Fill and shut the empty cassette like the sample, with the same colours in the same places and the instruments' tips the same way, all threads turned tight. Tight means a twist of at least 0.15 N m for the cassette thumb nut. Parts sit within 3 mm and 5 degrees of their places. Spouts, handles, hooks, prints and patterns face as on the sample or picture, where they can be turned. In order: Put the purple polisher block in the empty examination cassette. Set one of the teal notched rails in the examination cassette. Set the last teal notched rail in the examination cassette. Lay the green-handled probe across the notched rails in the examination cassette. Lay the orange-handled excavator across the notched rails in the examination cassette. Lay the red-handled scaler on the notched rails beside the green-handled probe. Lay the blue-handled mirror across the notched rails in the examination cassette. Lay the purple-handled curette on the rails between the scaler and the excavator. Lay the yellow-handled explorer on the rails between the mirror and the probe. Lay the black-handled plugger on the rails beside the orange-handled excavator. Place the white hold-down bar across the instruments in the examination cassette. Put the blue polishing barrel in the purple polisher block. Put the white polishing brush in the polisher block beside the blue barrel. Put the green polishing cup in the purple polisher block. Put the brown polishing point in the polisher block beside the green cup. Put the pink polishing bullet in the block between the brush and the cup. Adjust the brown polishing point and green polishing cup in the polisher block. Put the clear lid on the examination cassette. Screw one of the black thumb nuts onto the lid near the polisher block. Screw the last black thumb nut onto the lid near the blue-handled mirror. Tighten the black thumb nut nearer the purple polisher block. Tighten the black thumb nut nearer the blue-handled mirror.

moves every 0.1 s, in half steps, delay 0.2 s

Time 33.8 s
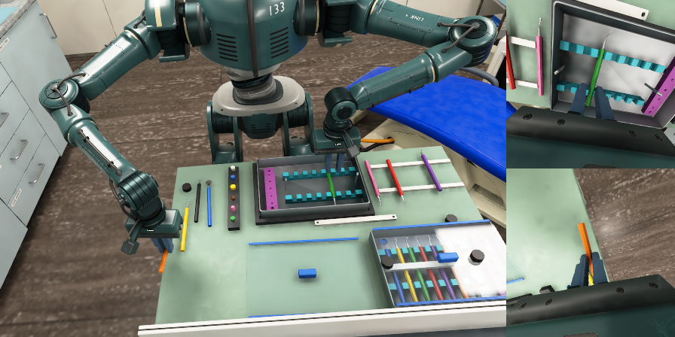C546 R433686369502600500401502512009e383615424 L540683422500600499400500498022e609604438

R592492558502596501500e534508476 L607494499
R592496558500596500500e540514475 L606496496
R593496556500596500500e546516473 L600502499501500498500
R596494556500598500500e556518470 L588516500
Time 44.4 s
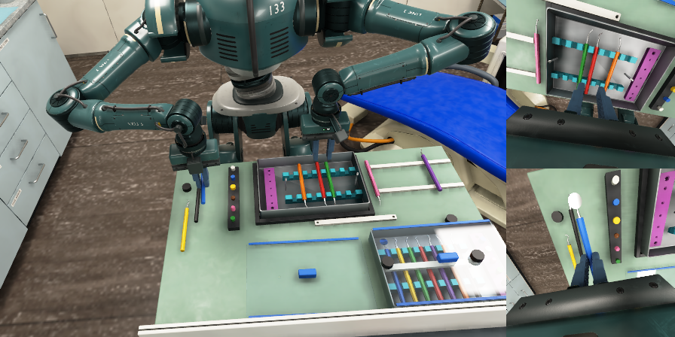C546 R453671406500600500600500508009e381622427 L531670423499600500400499497024e603599431

R500516500 L500516500
hold
hold
hold
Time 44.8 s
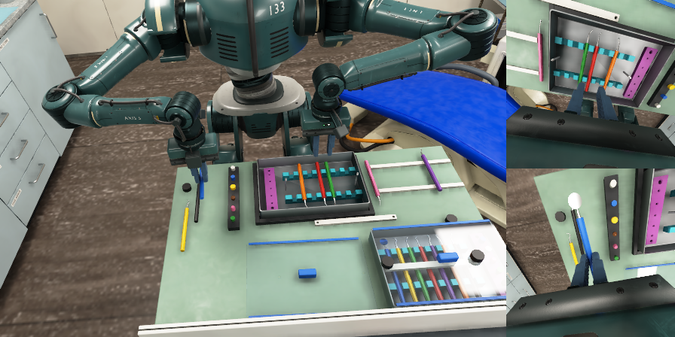C546 R453669406500600500600500508009e381621426 L531669423500600500400500497024e604598432

B499505497
B497512491
B496520485
B495526481
B495530478
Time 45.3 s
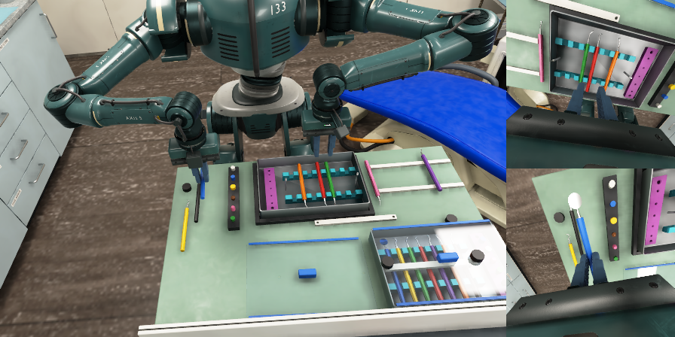C546 R454669407500600500600500507009e383621428 L532669423500600500400500499024e605598431

B494530478
B495527481
B496521485
B497513490
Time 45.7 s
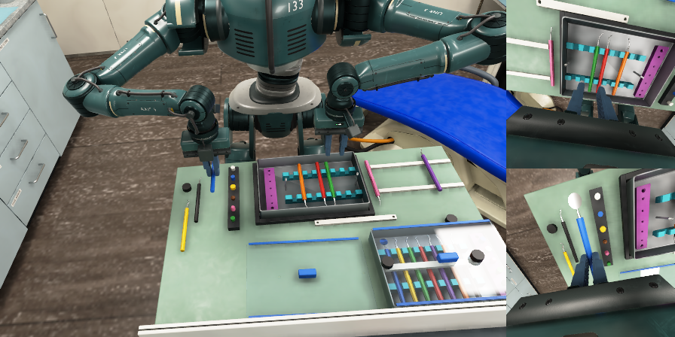C546 R461669412500600500600500501009e391621437 L540669423500600500400500505024e613598426

hold
hold
hold
hold
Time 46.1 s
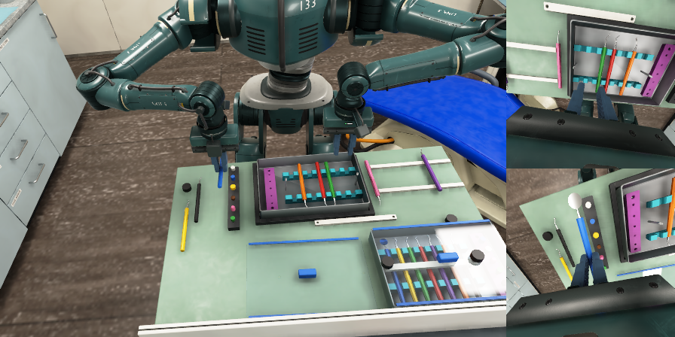C546 R465669414500600500600500498009e396621442 L544669423499600500400499508024e617598424

hold
hold
hold
R500488500 L500488500
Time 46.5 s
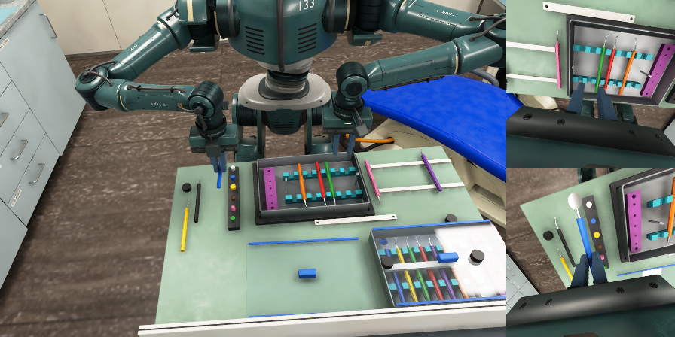C546 R465669414500600500600500498009e395621442 L544669423500600500400500508024e617598424

R507474500500494500500 L507476500
R530472503500468500500 L536476500500498500500
R556480506500438500500 L566486500500496500500
R581496507500416500500 L591504500500496500500
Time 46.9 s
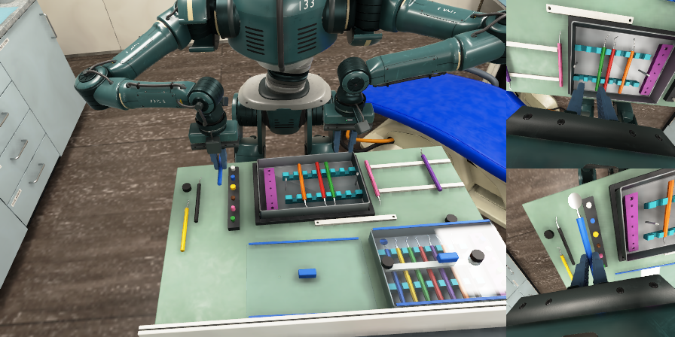C546 R466665414500600500600500503009e396620441 L545666423500600500400500508024e618597425

R592512508500404500500 L604520499500496500500
R594520509500398500500 L607528499500496500500
R594518509500398500500 L607528499501494498500
R594518509500398500500e585498455 L607528499501494498500
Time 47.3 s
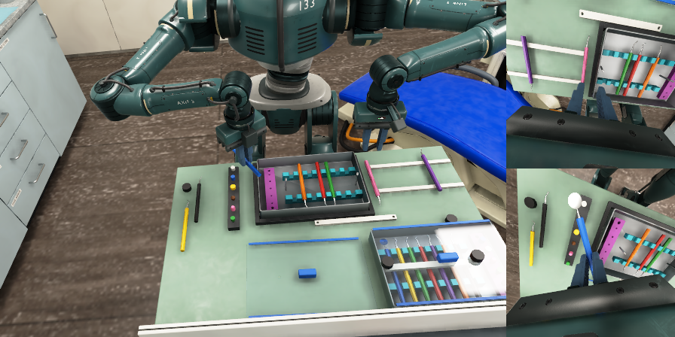C546 R484665416500600500578500563009e408620430 L565667423499600500400499504024e633600443

R595518508501398498500 L607528499500494500500
R595518508501398498500 L607528499
R594518509498398499500 L604530499498496499500
R594518509498398499500 L591536500498496499500e503508568
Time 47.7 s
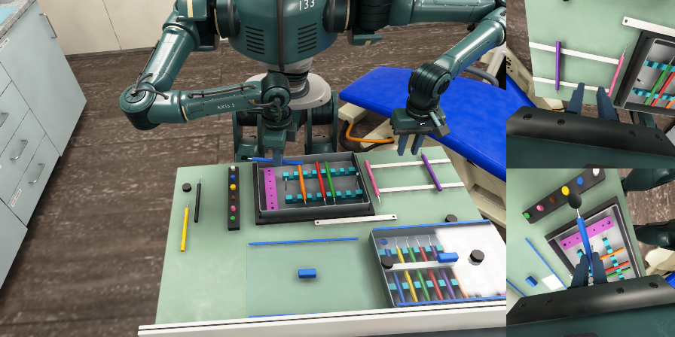C546 R504669418500600501512499599009e427621421 L588674423499600500400499500024e643604469

R594518509501398498500 L574542499501496498500e501508541
R594518509501398498500 L544540499
R595518508498396499500 L516532499
R594520509498396499500 L503516500
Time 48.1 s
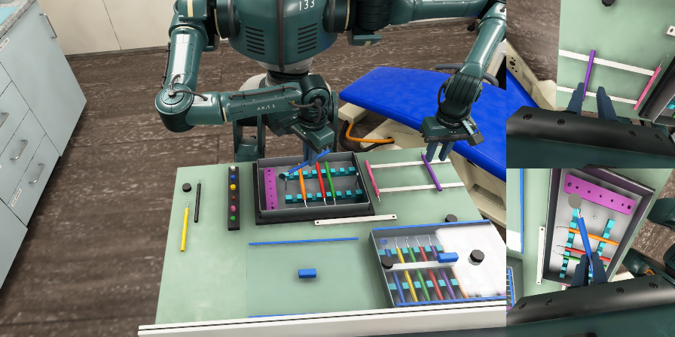C546 R525673420500600501439499580009e448621416 L607682423499600500400499497024e644606484

R591524510501402498500 L500504500
R574542506501420498500
R549560505498444499500
R526554502498470499500
